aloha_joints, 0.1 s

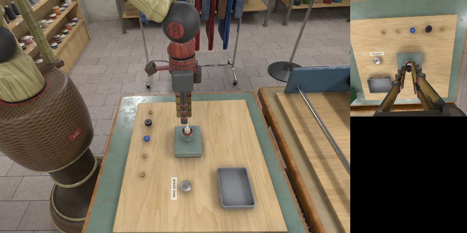R joints -8 23 23 81 0 52 -16, 661 92 156, 0 0 -100, -42 91 0, 17. Torso joints 258. Camera 864 -331 623, -34 62 -71, 90 43 -6
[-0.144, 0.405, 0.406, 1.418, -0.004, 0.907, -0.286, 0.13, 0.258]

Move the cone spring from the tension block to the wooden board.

[-0.105, 0.339, 0.440, 1.501, -0.003, 0.861, -0.324, 0.10, 0.258]
